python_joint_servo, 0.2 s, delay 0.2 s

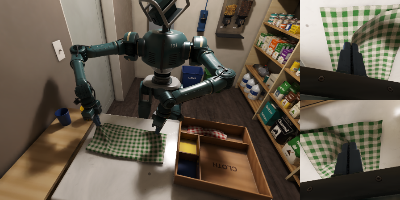R joints 92 56 -106 90 -82 71 -59, 494 -305 931, 0 13 -99, -100 0 0, 2. L joints 87 19 -98 83 -89 72 135, 499 24 932, 1 -15 -99, 95 -31 6, 2. Torso joints 434. Base. Camera 1021 48 1535, -79 -10 -61, -15 99 2
right.servo_j([1.608, 0.977, -1.850, 1.562, -1.431, 1.248, -1.024])
right.gripper.move(0.002)
left.servo_j([1.516, 0.331, -1.719, 1.443, -1.545, 1.262, 2.359])
left.gripper.move(0.002)
torso.move(0.434)
base.move(0.000, 0.000, 0.000)

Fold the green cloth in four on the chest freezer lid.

right.servo_j([1.607, 0.971, -1.850, 1.558, -1.420, 1.269, -1.023])
right.gripper.move(0.000)
left.servo_j([1.515, 0.328, -1.716, 1.440, -1.530, 1.278, 2.362])
left.gripper.move(0.000)
